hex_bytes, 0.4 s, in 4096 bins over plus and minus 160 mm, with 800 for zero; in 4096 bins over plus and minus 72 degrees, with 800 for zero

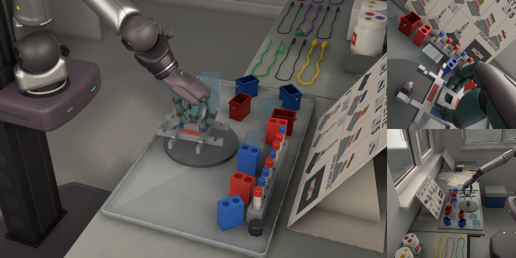R -4 653 954, -1 100 -1, 96 0 -27, 31, tips 15 24 124, 24 70 126, 6 70 125, -10 42 56, -22 42 51. Base. Camera 778, 0 58 82, 100 1 0

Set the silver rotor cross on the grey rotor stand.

A637F17BE7FF80284CD4F800800800800800800800800800800800800800800800800800800
